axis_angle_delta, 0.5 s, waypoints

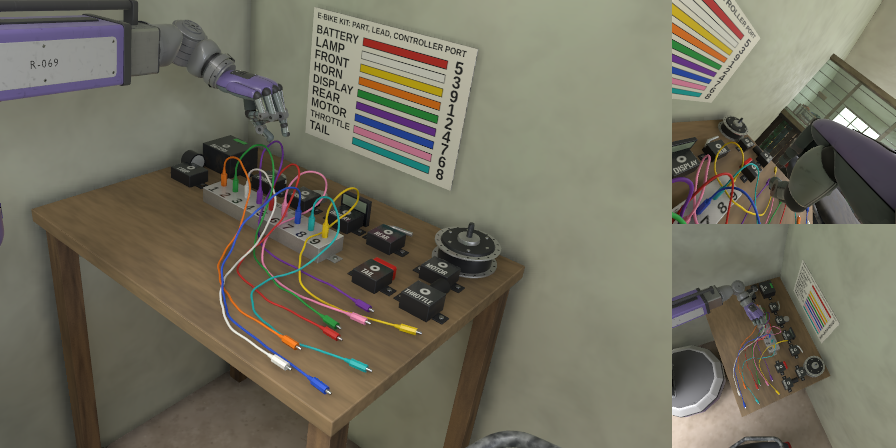R 646 0 233, 18 -40 -90, 39 -81 44, 6, tips 15 30 122, 16 65 123, 6 36 87, -8 31 78, -18 32 70. Base. Camera -42 -892 663, 61 63 -48, 75 -66 9

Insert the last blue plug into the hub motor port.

position: 0.5 -11.4 -0.3; rotation: -0.66 0.55 0.52 34.1; thumb: 0.1 0.0 0.0; index: -0.1 0.0 0.0; middle: 0.0 0.0 0.0; ring: 0.0 0.1 -0.1; little: 0.0 0.0 0.0
base: 0.0 0.0 0.0
